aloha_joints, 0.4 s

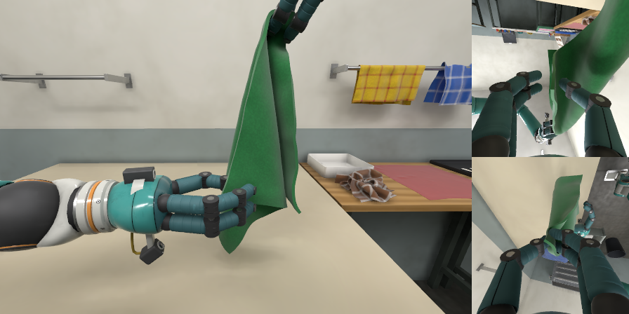R joints 122 62 -90 97 -60 64 55, 486 -60 1177, 22 38 -90, -97 0 -24, 0, tips 0 -6 143, 12 6 144, -12 6 145. L joints 50 55 -67 105 10 23 -40, 429 -4 971, 20 -98 1, 98 20 -1, 26, tips 0 22 145, 12 -21 147, -12 -21 147. Torso joints 487. Base. Head 0 17. Camera 202 0 1089, 96 0 -30, 0 -100 0
[0.868, 0.966, -1.166, 1.836, 0.179, 0.403, -0.693, 0.21, 0.000, 0.022, 0.145, 0.012, -0.021, 0.147, -0.012, -0.021, 0.147, 2.125, 1.076, -1.571, 1.691, -1.041, 1.121, 0.964, 0.00, 0.000, -0.006, 0.143, 0.012, 0.006, 0.144, -0.012, 0.006, 0.145, 0.487, 0.000, 0.000, 0.000, 0.000, 0.301]

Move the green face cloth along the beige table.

[0.868, 0.967, -1.166, 1.837, 0.179, 0.403, -0.693, 0.13, 0.000, 0.015, 0.144, 0.012, -0.016, 0.145, -0.012, -0.015, 0.146, 2.125, 1.077, -1.571, 1.691, -1.041, 1.121, 0.964, 0.00, 0.000, 0.016, 0.129, 0.012, -0.010, 0.135, -0.012, -0.012, 0.135, 0.487, 0.000, 0.000, 0.000, 0.001, 0.301]
